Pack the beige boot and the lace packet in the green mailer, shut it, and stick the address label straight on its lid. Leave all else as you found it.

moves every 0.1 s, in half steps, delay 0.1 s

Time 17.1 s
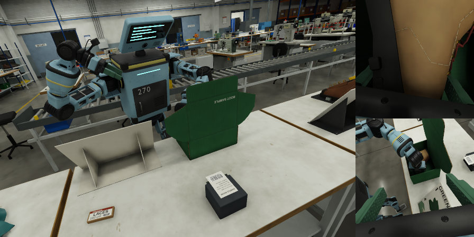C527 R430538447577561520525501403110e344567445 L510649469524597510506509401104e537569524

hold
hold
hold
L497490501
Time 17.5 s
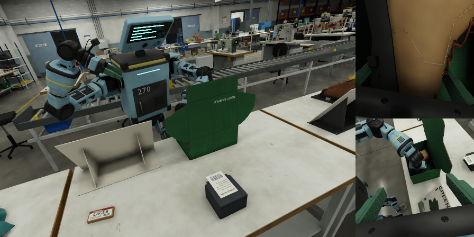C527 R430538447577561520525501403110e344567445 L511650469524596511506509401104e536569524

L494480498
L491462497
L487450495
L487444494
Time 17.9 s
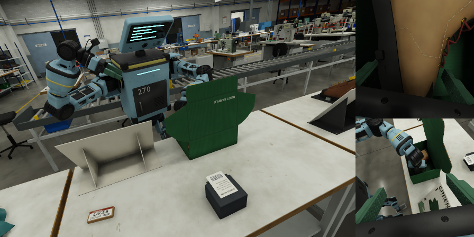C527 R430538447577561520525501403110e344567445 L509642469524597510506509401105e537565523

L487446494498500499500
L494462494489502502500
L502480494477504505495
L507484492458508507500e552480545
